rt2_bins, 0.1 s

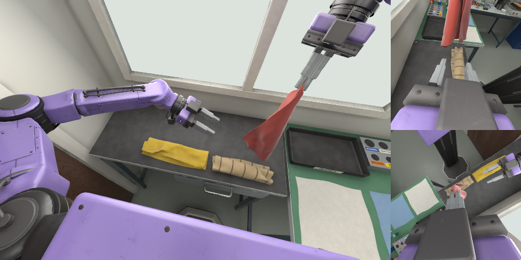R 441 -162 1226, -49 21 -85, 39 92 0, 2. L 434 20 1005, -14 -90 -41, -99 16 0, 46. Base. Head 12 58. Camera 118 14 1478, 52 11 -85, 21 -98 0

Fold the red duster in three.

0 128 128 128 128 128 128 255 128 128 128 128 128 128 130 128 128 128 128 128
